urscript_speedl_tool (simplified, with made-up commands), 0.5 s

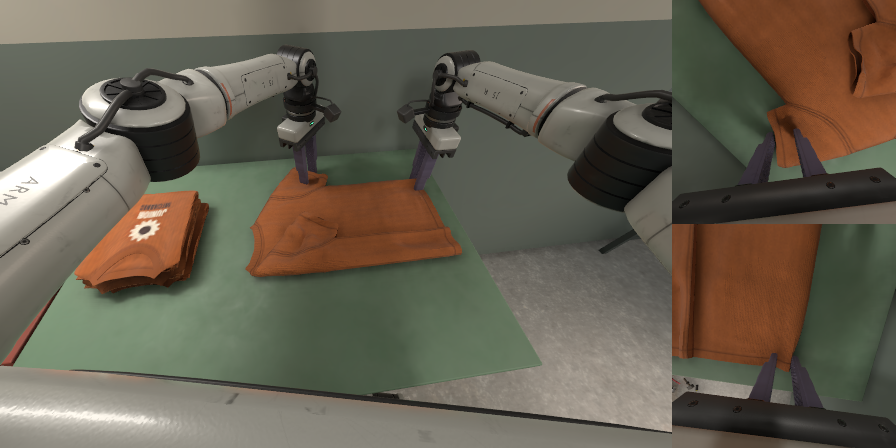R 217 422 477, 0 100 0, -14 0 99, 25. L -76 423 506, 0 100 0, -44 0 -90, 36. Base. Head 5 52. Camera 1237, 0 79 62, 100 0 0

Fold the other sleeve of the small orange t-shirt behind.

right: speedl(in_tool([0.000, -0.012, 0.000, -0.01, -0.01, 0.00]), a=5)
right: rq_move(227)
left: speedl(in_tool([0.001, 0.012, 0.000, 0.00, 0.00, 0.00]), a=5)
left: rq_move(223)
set_base([0.000, 0.000, 0.000])
set_head([0.00, 0.00])
